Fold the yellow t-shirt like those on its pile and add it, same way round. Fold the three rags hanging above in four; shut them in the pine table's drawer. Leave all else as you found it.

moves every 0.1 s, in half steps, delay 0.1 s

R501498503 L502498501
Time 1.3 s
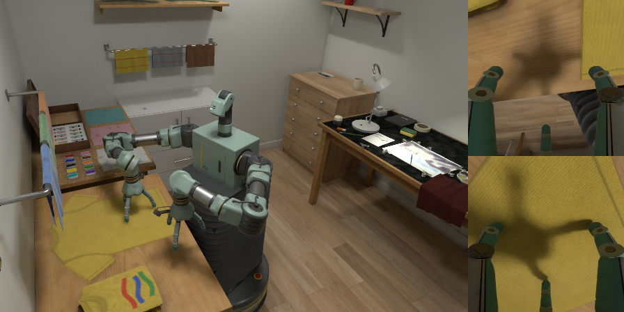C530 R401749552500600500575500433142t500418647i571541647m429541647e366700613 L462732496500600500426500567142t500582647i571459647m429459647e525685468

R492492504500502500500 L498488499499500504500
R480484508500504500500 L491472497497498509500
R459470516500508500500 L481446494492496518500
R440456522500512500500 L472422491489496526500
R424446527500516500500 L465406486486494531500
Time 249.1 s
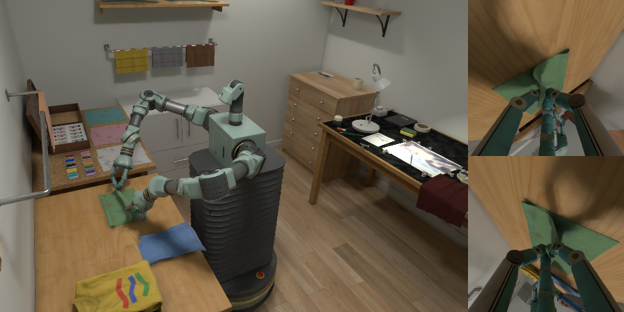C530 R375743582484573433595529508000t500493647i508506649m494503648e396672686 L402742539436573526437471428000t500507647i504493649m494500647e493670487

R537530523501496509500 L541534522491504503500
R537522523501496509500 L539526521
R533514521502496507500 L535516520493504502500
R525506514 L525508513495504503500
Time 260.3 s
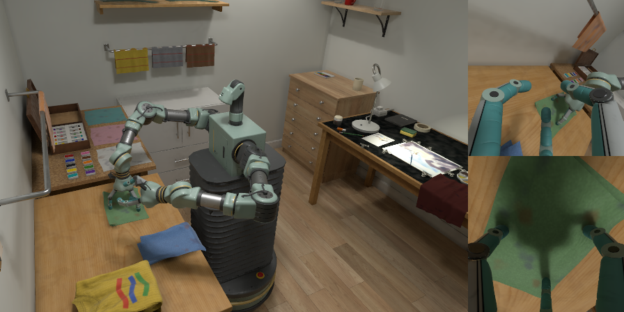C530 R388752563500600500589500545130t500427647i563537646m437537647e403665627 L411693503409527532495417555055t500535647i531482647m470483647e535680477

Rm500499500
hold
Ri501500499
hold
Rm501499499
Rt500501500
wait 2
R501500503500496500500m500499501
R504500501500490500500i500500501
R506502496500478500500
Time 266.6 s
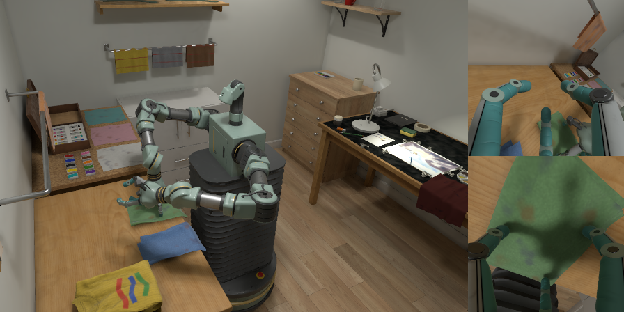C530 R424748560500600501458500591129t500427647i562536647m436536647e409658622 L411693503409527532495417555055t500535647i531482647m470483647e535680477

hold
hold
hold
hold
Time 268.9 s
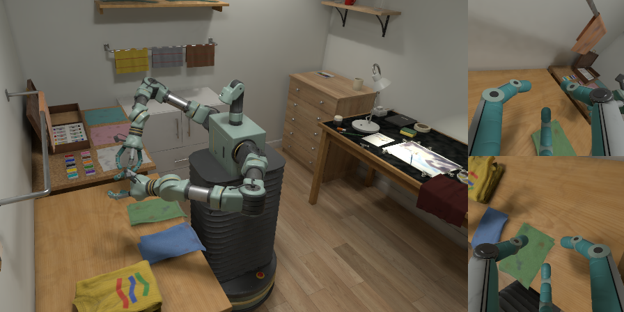C530 R389706572483578440463552577047t500463646i524515645m476514645e400653679 L400690509409527533495417555055t500535647i531482647m470483647e523673478

R417436515453506510500t500501501i507504502m493504502 L462484525
R417438510453506508500 L460484527
R416440506453504508500 L458484526
R413442503453504508500 L455484529e448474517
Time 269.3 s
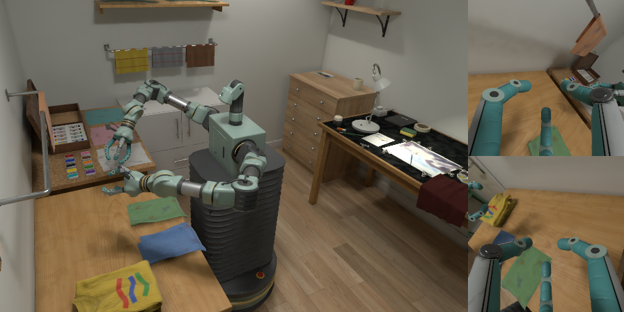C530 R376696573478560423463568563051t500465646i529517646m471517646e400661689 L394688512409527533495417555055t500535647i531482647m470483647e516670480

R413446501453504508500 L453482529e443474519
R417452498455504508500 L455480529e443474521
R429462498460504508500 L460484527e449480519
R444472496468502506500 L470484522e459486516
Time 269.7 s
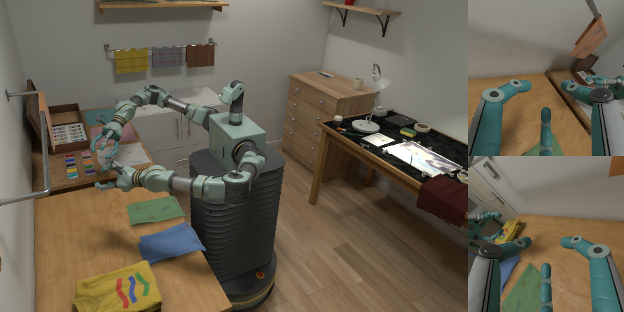C530 R362687573474538411461580546054t500465647i530518646m470518647e398670692 L386686516409527533495417555055t500535647i531482647m470483647e508665483

R467482498479502506500 L480490515500500500500e472496510
Le482502504
hold
hold
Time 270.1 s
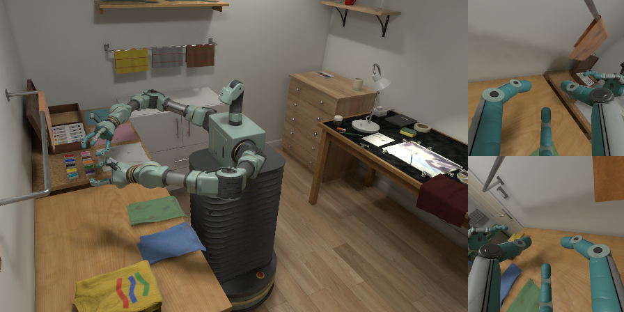C530 R355685572472527408459583537054t500465647i530518646m470518647e397673693 L383684519410527533495417555055t500535647i531482647m470483647e505664484

R504496499498500499500
hold
R502498501
hold
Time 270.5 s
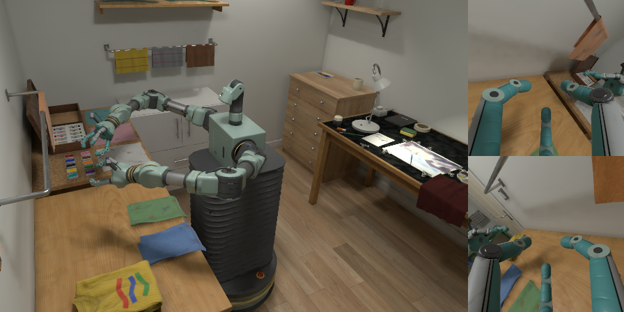C530 R355684572472526408459584536054t500465647i530518646m470518647e397673693 L383684518409527533495417555055t500535647i531482647m470483647e505664484

hold
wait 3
R506498500 L504498501
R507498498 L504498499
hold
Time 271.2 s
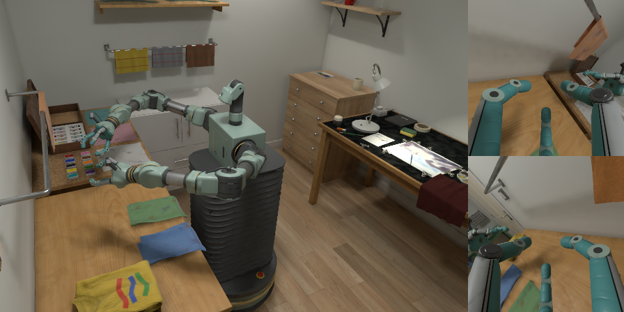C530 R355684572473526408459584536054t500465647i530518646m470518647e397674693 L383684518409527533495417555055t500535647i531482647m470483647e505664484

hold
L504496501
hold
hold
B500497500
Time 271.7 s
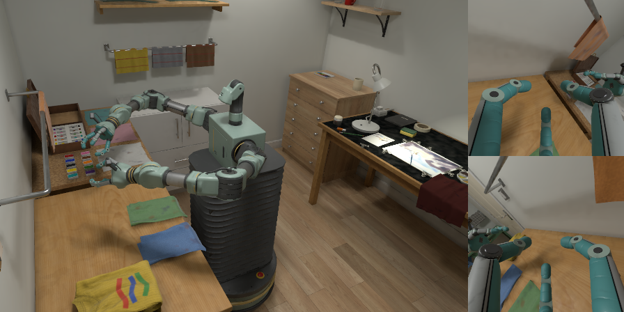C530 R356684572473526408459584536054t500465647i530518646m470518647e397673692 L383684518410527533495417555055t500535647i531482647m470483647e506665484

B502489500
B504477500
B507464500
B508453500
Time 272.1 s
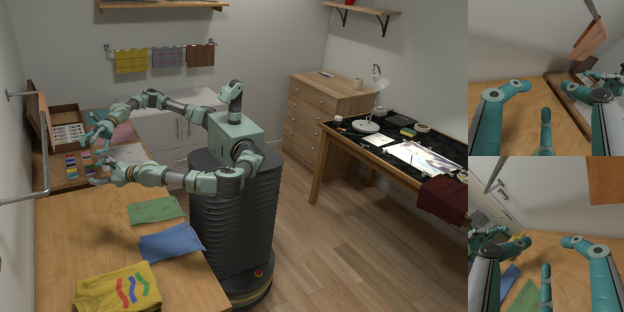C530 R352684577472527408459583537054t500465647i530518646m470518647e392674699 L379684524409527533495416554055t500535647i531482647m470483647e500664491

B510445499
B511439499
B511435500
B511433500
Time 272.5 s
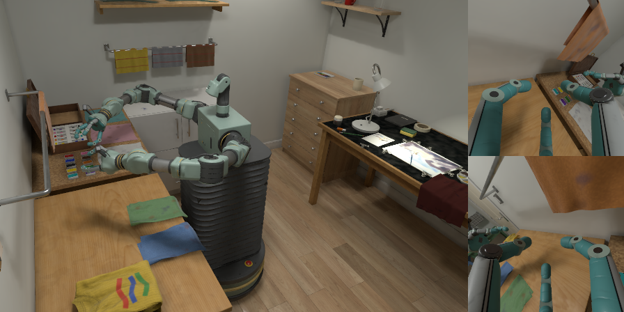C530 R335685599472526408459584536054t500465647i530518646m470518647e377673720 L362684545410527533495417555055t500535647i531482647m470483647e485664511

B511435500
B511439500
B510446500
B508454500
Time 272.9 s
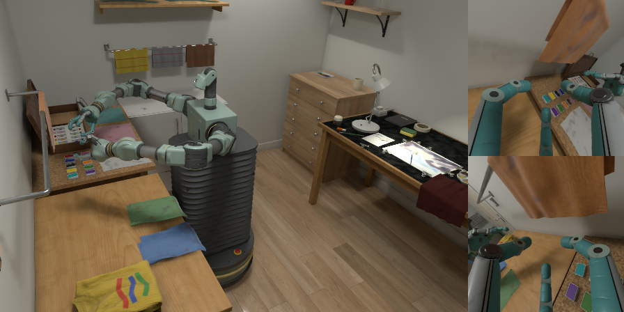C530 R320685621473526407459584536054t500465647i530518646m470518647e362673740 L347684567410528533494417555055t500535647i531482647m470483647e470664532

B506464500
B504476500
B502489500
hold
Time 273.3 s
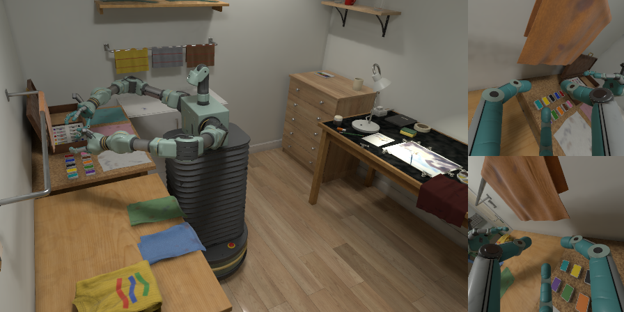C530 R313685630473526407459584536054t500465647i530518646m470518647e355673749 L340684576410528533495417555055t500535647i531482647m470483647e464665541

hold
hold
hold
hold
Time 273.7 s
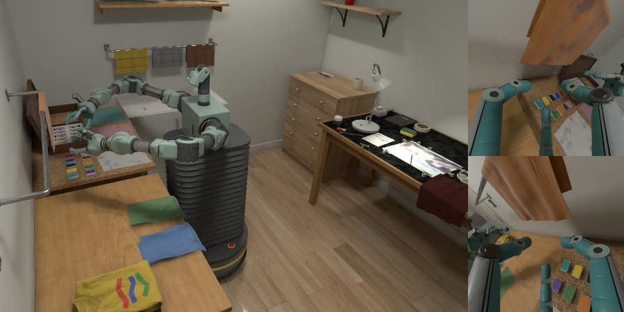C530 R314684628472527408459584536054t500465647i530518646m470518647e355673749 L341684574410527533495416555055t500535647i531482647m470483647e463664541

hold
hold
hold
R499498496 L499498497
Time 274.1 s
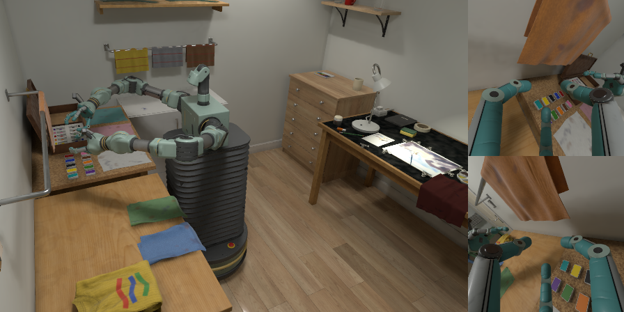C530 R314684629472526408459584536054t500465647i530518646m470518647e355673749 L341684575410527533495417555055t500535647i531482647m470483647e463664541

R490498492 L489496494
R479498487 L478496491
R472500482 L471496486
R467500479 L465496484
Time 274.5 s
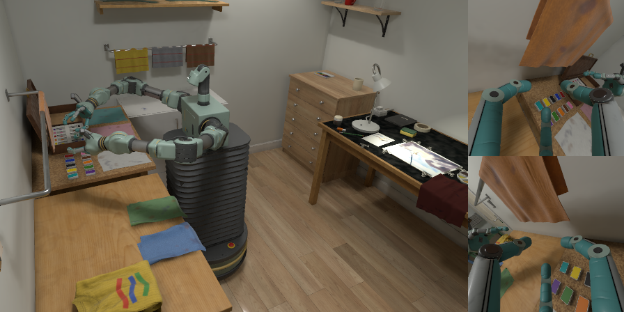C530 R311685627472527408459584536054t500465647i530518646m470518647e354674747 L338684573410527533495417555055t500535647i531482647m470483647e461667541

R466498476 L464496482
R464498475502500501500 L461494483
R464496475 L462494481
R463496477 L461496483
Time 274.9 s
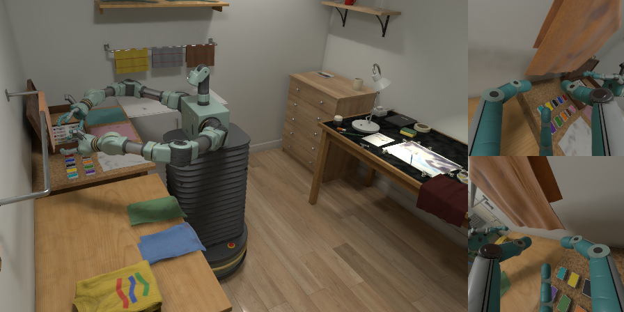C530 R304685622473527408459583537054t500465647i530518646m470518647e352677741 L331684570410527533495417555055t500535647i531482647m470483647e455671542

R465496478 L461496483
R466496476 L461496485
R469496473 L461496491
R481496468 L465494505
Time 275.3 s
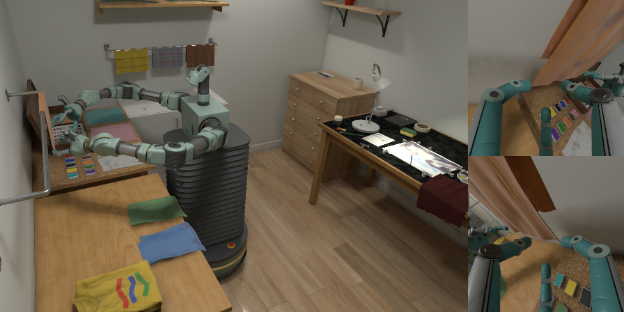C530 R299685619473527408459583537054t500465647i530518646m470518647e351679734 L325684567410527533495417555055t500535647i531482647m470483647e449674544

R499494466 L470496520
R516494465 L481494534
R524494472499500502500 L490494537
R535494484 L506494540
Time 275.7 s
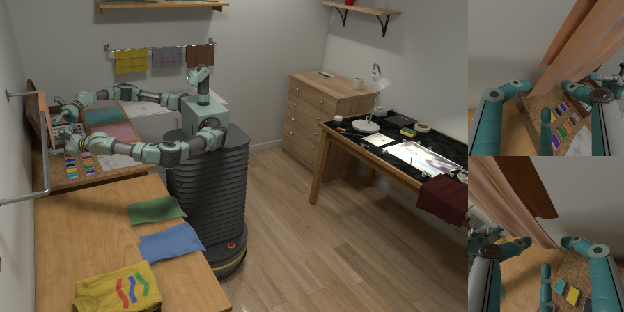C530 R299684614473527408459583537054t500465647i530518646m470518647e350678729 L320683571410527533495417555055t500535647i531482647m470483647e445674547

R539494498 L520494534
R537496508 L529496528
R532496511 L529496520
R523498508
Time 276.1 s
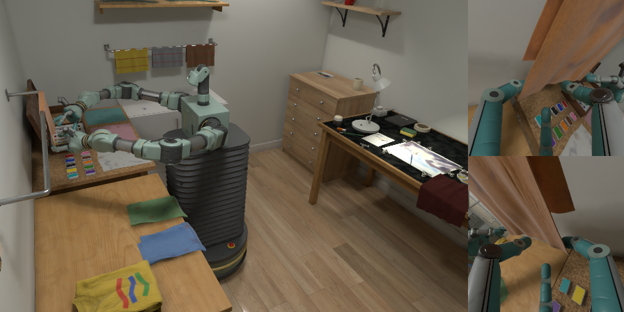C530 R304684613473527408458583537054t500465647i530518646m470518647e351676731 L323683576409527533495417555055t500535647i531482647m470483647e447670546

hold
R508500503 L505498504
hold
hold
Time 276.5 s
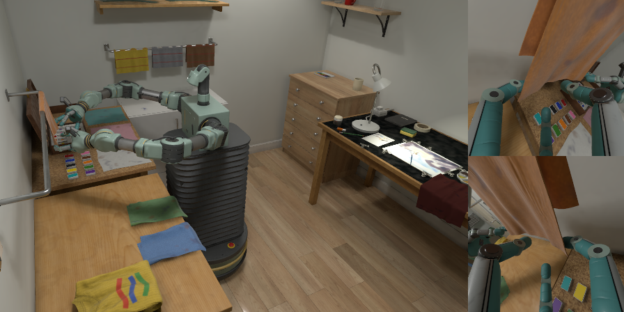C530 R305684614473527408458583537054t500465647i530518646m470518647e351675732 L324683576410527533495417555055t500535647i531482647m470483647e448669546

hold
R504496501
Rt500501500i499499500m501499500 Lt500498500i499501500m501501500
R502496501t500505500i496498500m504497500 L502498501t500495500i496502500m504502500
R499496502 L501496498t500495500
R497496503t500505500i496498500m504498500 L501496496t500495500i496502500m504502500
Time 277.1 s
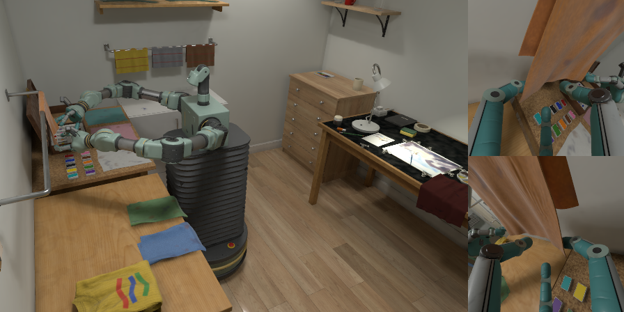C530 R305684614473527408458583537047t500469646i528516646m472516647e351675732 L324683576410527533495417555048t500531647i528484647m472484647e448669546

R497496503t500505500i496498500m504498500 L502496494t500495500i496502500m504502500
R497496503t500505500i497498500m504498500 L502498494t500495500i496502500m504502500
R497496503t500505500i497497500m504498500 L501498492t500495500i496503500m504502500
R494496504t500505500i497498500m504498500 L501498492t500495500i496503500m504502500
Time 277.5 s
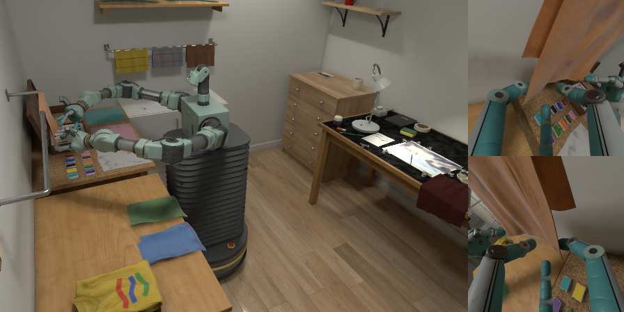C530 R304684614473527408458583537037t500475646i524514646m477513647e351676732 L324683575410527533495417555037t500525647i524486647m477486647e448670546

R494496504t500505500i496498500m504498500 L501496492t500495500i496503500m504502500
R494496504t500505500i496498500m504498500 L502496494t500495500i496502500m504503500
R497496503t500505500i496498500m504498500 L502496494t500495500i496502500m504503500
R497496503t500505500i496498500m504497500 L502498494t500495500i496502500m504503500
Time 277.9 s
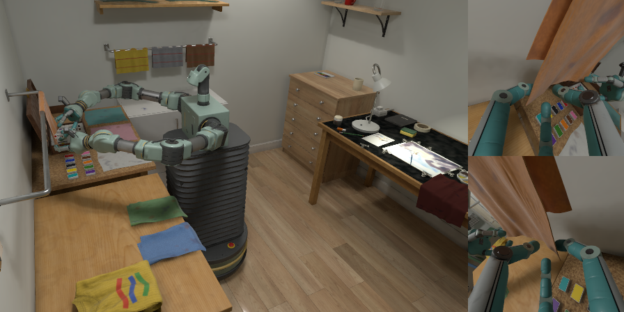C530 R303684615473527408458583537026t500481646i520511646m481511647e351677732 L324683573410527533495417555026t500519647i519489647m481489647e448671546

R497494503t500505500i496498500m504497500 L500498494t500495500i496502500m504502500
R494494504t500505500i496498500m504497500 L500498494t500495500i496502500m504502500
Rt500505500i496498500m505498500 L500496494t500495500i496502500m505502500
R494496504t500505500i496497500m505498500 L500496494t500495500i496503500m505502500
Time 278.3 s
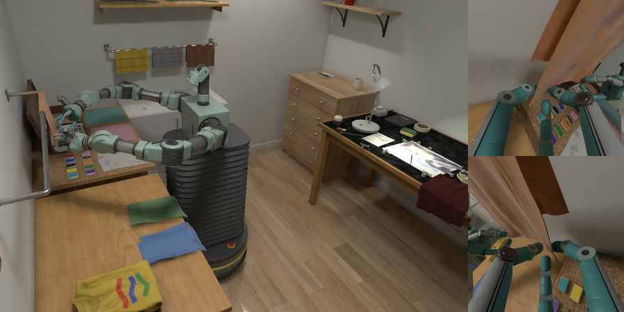C530 R301683615473527408458583537015t500488647i515509646m486508647e351677732 L323683572410527533495416555014t500512647i515492647m486492647e447672545

Rt500505500i496497500m505498500 L501496492t500495500i496503500m505503500
R494496504t500505500i496497500m505497500 L502496494t500495500i495503500m505503500
Rt500505500i496498500m505497500 L502496494t500495500i495502500m505503500
R497496503t500505500i496498500m505497500 Lt500494500i495503500m505503500
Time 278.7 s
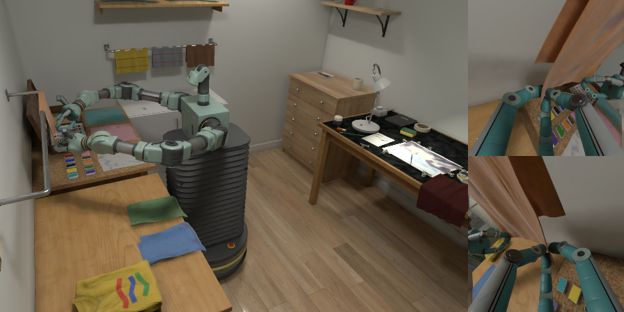C530 R300683616473527408458583537003t500493647i511506647m491505647e351678731 L323683570410527533495417555003t500507647i510494647m491495647e447673545

Rt500505500i495497500m505497500 L501498496t500494499i495503499m505503499
Rt500506499m506496499 L503498499t500493499i493504499m506504499
Ri494496499m507496499 Li497502498m506504499
Rt500511494i488492493m512493493 Lt500496498m506504499
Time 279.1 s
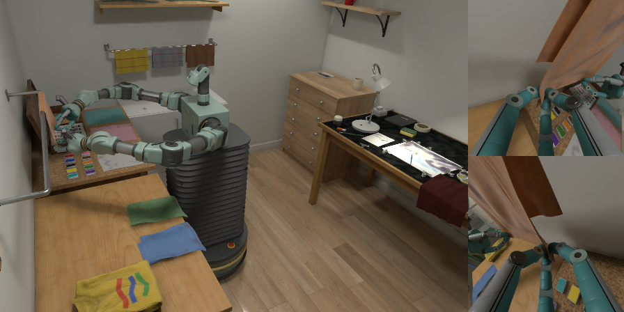C530 R300683616473527408458583537001t500494649i510507649m494504649e351678731 L323683570410527533495417555000t500506649i510493649m494496649e447674545

Rt500521488i476485483m524486482 Lt500487493i485510491m512507492
Rt500529480i466480471m533480469 Lt500478486i474517482m523514481
Rt500530479i466479470m533480468 Lt500470479i465522470m532520469
hold
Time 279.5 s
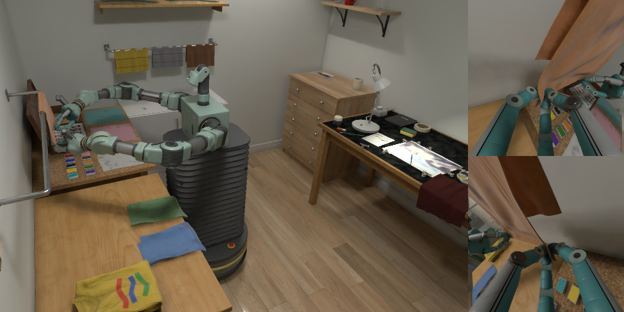C530 R300683616473527408458583537000t500496648i509506648m495504648e351678731 L323683570410527533495417555000t500505649i509493648m496496648e447674545

Lt500470479
hold
hold
hold
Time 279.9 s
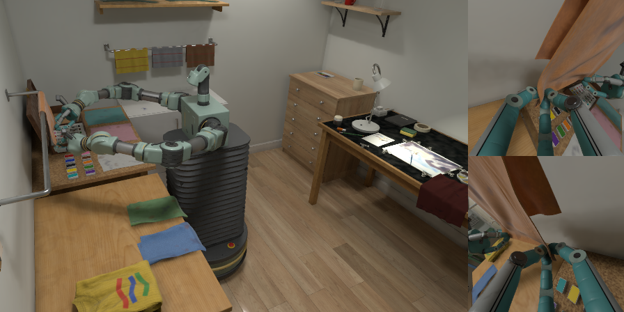C530 R300683616473527408458583537000t500496648i509506648m495504648e351678731 L323683570410527533495417555000t500505649i509493648m496496648e447674545

hold
hold
R503496503
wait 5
R507492504498502493500 L509492505507498498500
R515486507497504484500 L514484509515496494500
R523476512494508473500 L523474512525492489500
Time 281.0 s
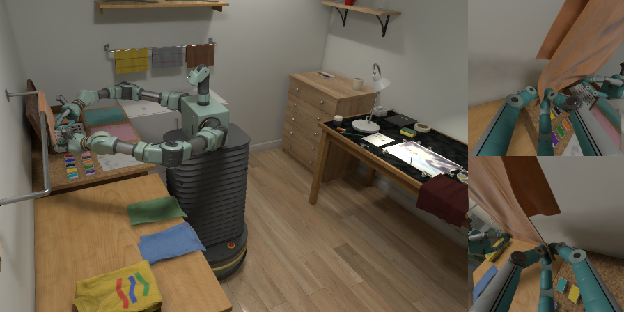C530 R300682616473527408461585536000t500496648i509506648m495504648e351677732 L324682570410527533493415552000t500505649i509493648m496496648e448673545

R531468514493510464500 L530466516532490485500
R536462518491512457500 L535462520539488483500
R538462519490512455500e510464520 L537462521542488482500
R538462519490512455500e511462518 L537462521544488483500
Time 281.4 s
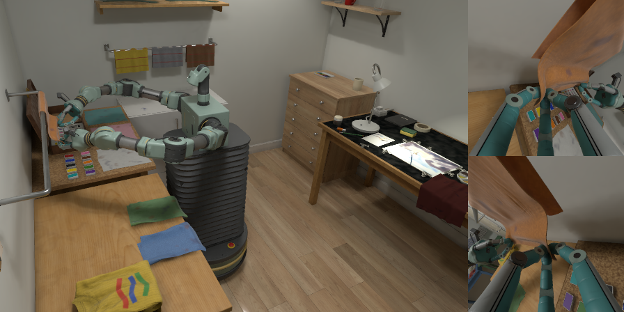C530 R305678618473529408482592534000t500496648i509506648m495504648e352672735 L328677573410528533484408535000t500505649i509493648m496496648e452666545

R538462519490512455500 L537462521542488482500
R539464517490512455500 L537464521542488482500
R538464519490512455500 L538464519542488480500e523458506
R540464519490512455500 L540464519544488481500e523460506
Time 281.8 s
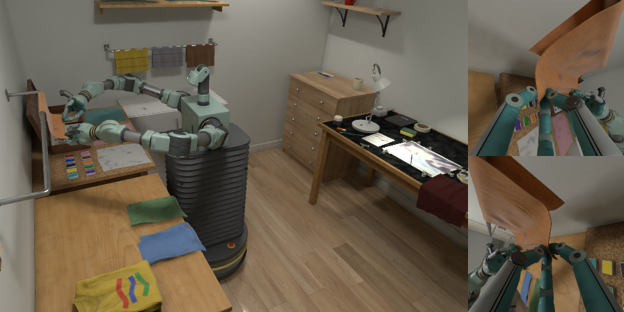C530 R310672621475530408507595529000t500496648i509506648m495504648e354666739 L334672575411530534473404511000t500505649i510494648m496496647e456660545

R540464519490512453500 L540464519544488481500
R542464520490512453500m533480469 L539466521544488483500
R542466520490512453500 L539466521542488480500
R541464522494514454500 L541464522540488480500
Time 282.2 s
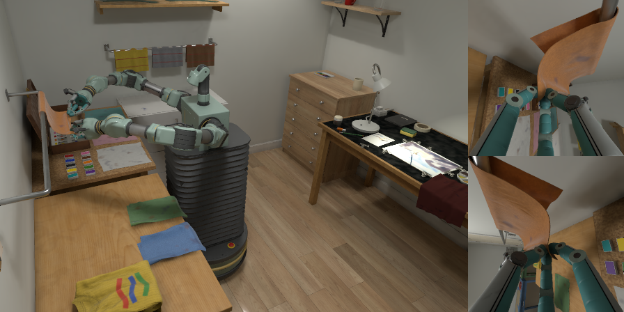C530 R316667624477531408533592522000t500496648i509506648m495504648e357661743 L340667578411530535463408487000t500505649i510494648m496496647e462653546

R543462523498514455500 L545462523538486475500
R547458524500516456500 L547460524536484474500
R549458524502516454500 L549458524535484471500
R551458525502518454500 L551456525535482471500
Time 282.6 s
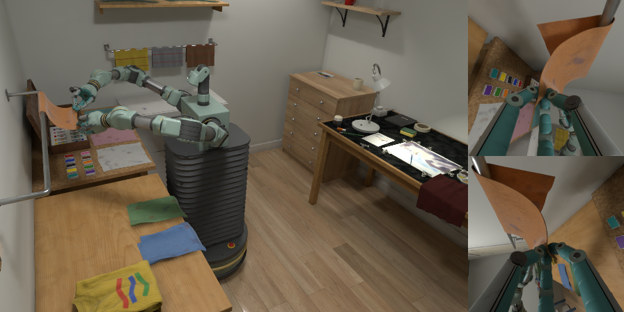C530 R323661627477536409556581518000t500495648i509506648m495504648e360654746 L346661582413535535453419465000t500505649i510495648m496496647e467645548

R551458525502518454500 L551458525535484470500
R549460524504518455500 L551458525535482470500
R549460524504516455500e527456507 L549462524535484470500
R549464524504516455500 L549466523535484471500
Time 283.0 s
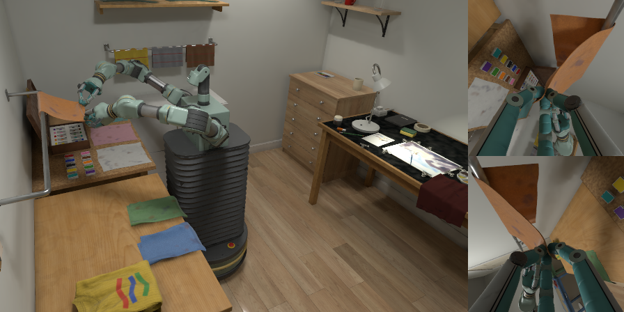C530 R331655631479543412576564513000t500495648i509506648m495504648e364647748 L354655586416542535445436446000t500505649i510495648m496496647e473636553

R549468524502516454500 L549470523535484471500
R549476523502518454500 L549476523535482471500
R548482522504518455500 L549482523533482469500e521476513
R549488524506520456500 L549488523532480468500e520482511
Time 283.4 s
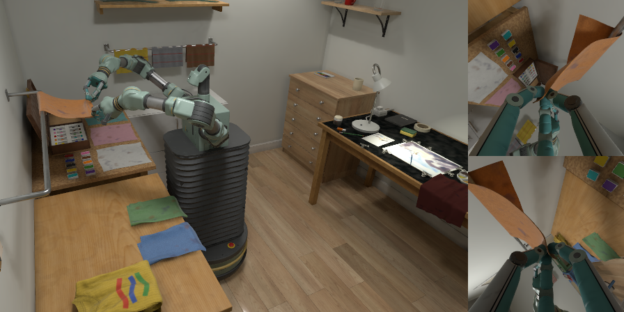C530 R338652634482549415590543506000t500495648i509506648m495504648e368641750 L361652589420548536443457431000t500505648i510495648m496496647e478631556

R551490525507522458500 L551492523530478468500e520486509
R553494524509524459500 L553494524527476469500e520486509
R556494523511524459500 L553494524527476469500e520488509
R554494522511526459500 L553494524527476469500e517490506
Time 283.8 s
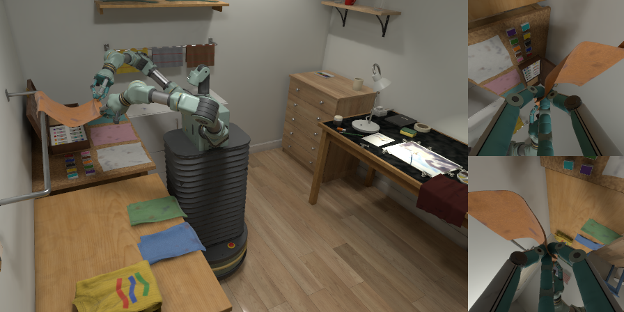C530 R346651638484556419598521496000t500496648i509505648m495504648e373636752 L369651593425556535446478419000t500504648i510495648m496496647e482629557

R554496522511526459500 L552496521528476467500e513494504
R550496521511526459500 L550496521526476466500e509496503
R548496520511524461500 L548496520525476468500e508498501
R541496516509520465500 L542496518522478471500e504500499
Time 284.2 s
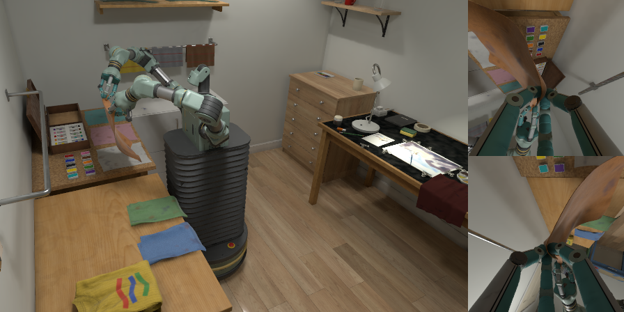C530 R354651641487564424598500483000t500496648i509505648m495504648e377632752 L377651596431564534455500410000t500504648i510495648m497495647e484628558

R534496513507516473500 L535496514518482478500e503502499
R522498509504510482500
hold
L506498502503498497500
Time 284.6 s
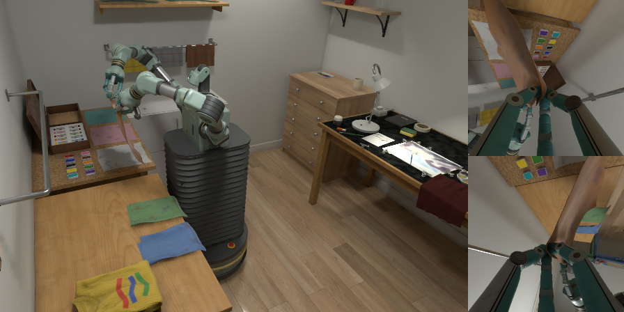C530 R358651643490568427596488475000t500496648i509505648m495504648e379630752 L381651598435567534463511408000t500504648i510495648m497495647e485628557

L504498501501500498500
hold
hold
hold
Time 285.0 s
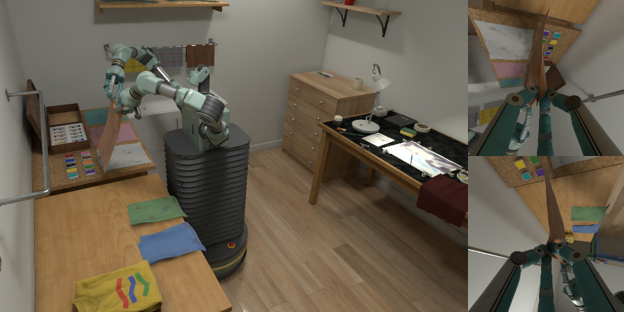C530 R358651643490568427596488475000t500496648i509505648m495504648e379630752 L381651598435568534463511408000t500504648i510495648m497495647e485628557

B500505500
B500515500
R505498497502500501500 B500529500
L508498490 B500542501
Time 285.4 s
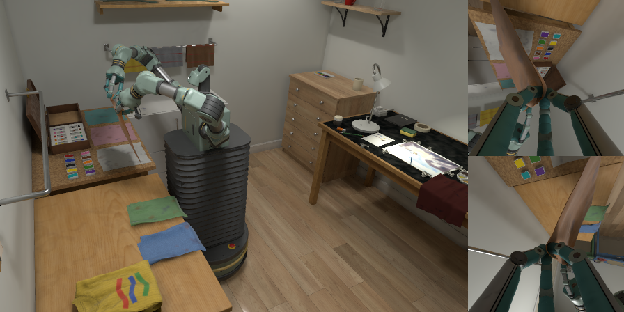C530 R360651640490567427596487476000t500496648i509505648m495504648e381630747 L383651595435568534463511408000t500504648i510495648m497495647e488628552

B500552501
R508496490 B500559501
R502496501 B500564501
B500565501
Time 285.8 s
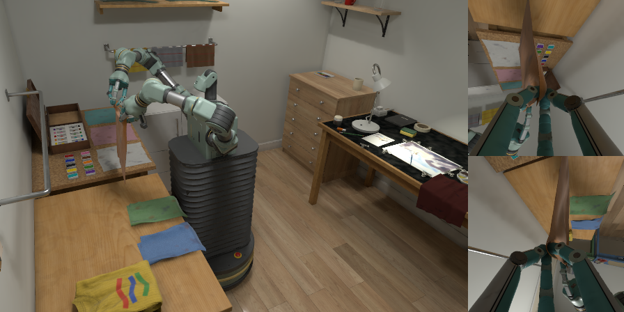C530 R372651615490568428596488476000t500496648i509505648m495504648e392629725 L395651571435568534463511408000t500504648i510495648m497495647e499628531

B500563501
B500558501
B500551501
B500541500
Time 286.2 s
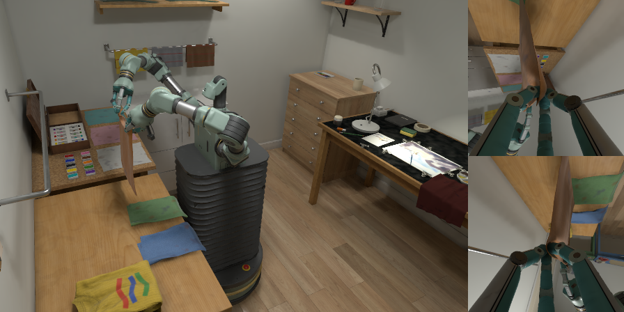C530 R383651593490568428596488476000t500496648i509505648m495504648e403630703 L407651548435568534464512408000t500504648i510495648m497495647e510628509

B500530500
B500516500
hold
hold
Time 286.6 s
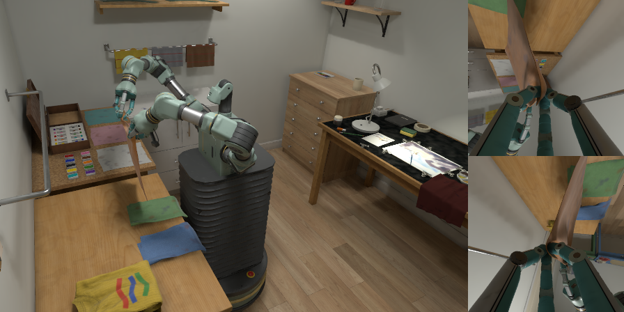C530 R387651586490568428596488476000t500496648i509505648m495504648e406630696 L410651541435568534464512408000t500504648i510495648m497495647e513628502

hold
hold
hold
L506498494
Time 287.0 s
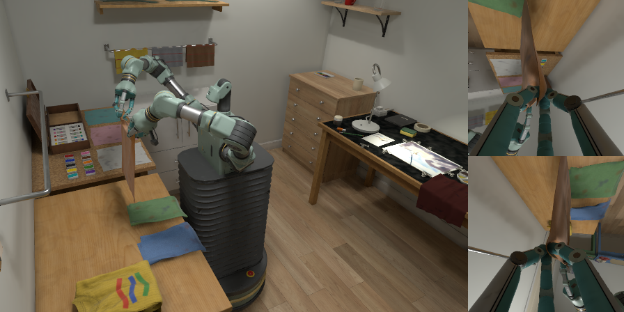C530 R386651587490568427596488476000t500496648i509505648m495504648e406630696 L410651542435568534464511408000t500504648i510495648m497495647e514628502

hold
hold
hold
R501498503
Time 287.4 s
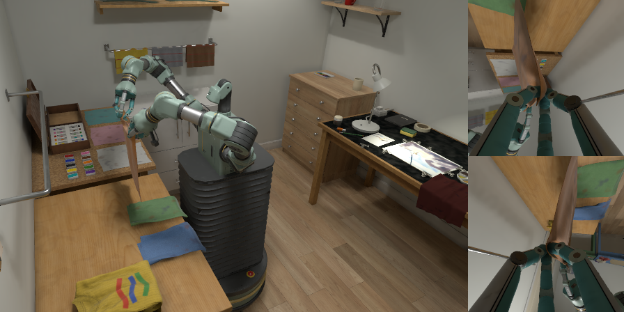C530 R387651587490568427596488476000t500496648i509505648m495504648e406630696 L410651542435568534464511408000t500504648i510495648m497495647e514628502

hold
hold
R495500496 L495500496
R485504493 L485504493e477510492
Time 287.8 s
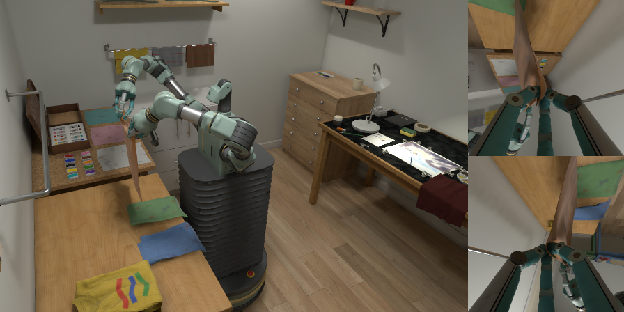C530 R386651586490568427596488476000t500496648i509505648m495504648e406630696 L410651542435568534464511408000t500504648i510495648m497495647e514628502

R472510489 L471510486e465518486
R461516483500502500500 L461514479501500498500e456522486
R456520479501502498500 L456518475
R452520478 L454520474503498499500
